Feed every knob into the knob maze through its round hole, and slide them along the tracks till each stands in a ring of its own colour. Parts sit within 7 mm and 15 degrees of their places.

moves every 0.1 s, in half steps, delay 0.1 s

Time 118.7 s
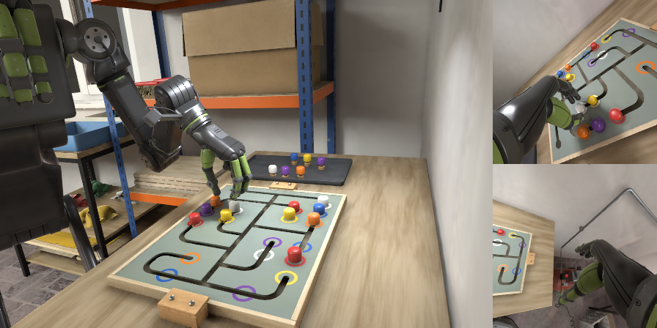C518 R441505341501600500565500424096t515488623i521606624m504606625r487607622l472604602e358475325 L482566414500600500408500540032t514477625i524431626m506430626r490458558l479459552e431561477

L506498605r500501504
L505498603r500499503l500500502
L506498602r500500502l501500502
L506498602
L505498603l500500502
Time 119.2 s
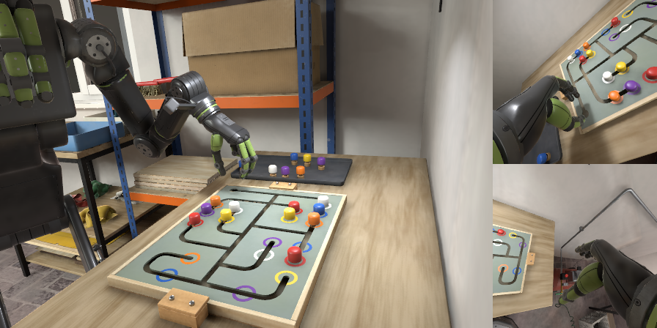C518 R441505341501600500565500424096t515488623i521606624m504606625r487607622l472604602e358475325 L484566445499600500408499540039t515481625i524426625m506426626r490459564l479461557e418555503

L506498605r500500502l500500502
L506498605r500501502
L506498602
L506498602
L506500595
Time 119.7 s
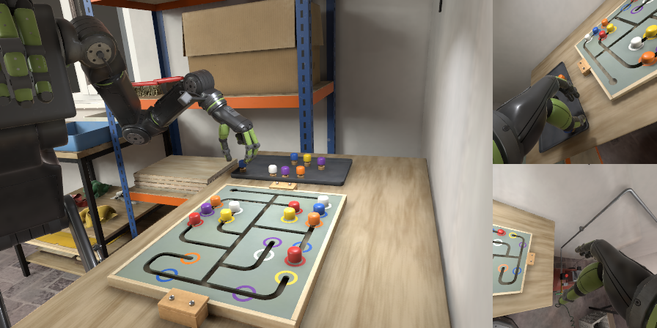C518 R441505342501600500565500424096t515488623i521606624m504606625r487607622l472604602e358475325 L486566470499600500408500540039t515481625i524426625m506426626r490460566l479461559e407549514

L504508573
L503512549
L500510523
hold
L497498500
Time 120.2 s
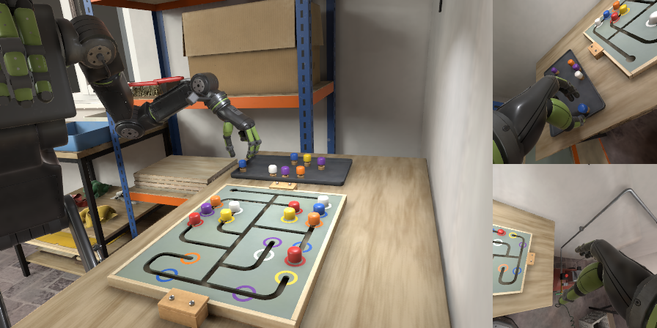C518 R441505342501600500565500424096t515488623i521606624m504606625r487607622l472604602e358475325 L487569484499600500408499539039t515481625i524426625m506426626r490460566l479461559e399545519

hold
L499500498t500493500i500506500m500507500
L499514498t500487500i500512500m500513500
L499526498t500487500i500512500m500513500
L499526498t500496499i499502499m500502499r500500499
L499520498t501491498i499504499m500504498r500500498l500500498
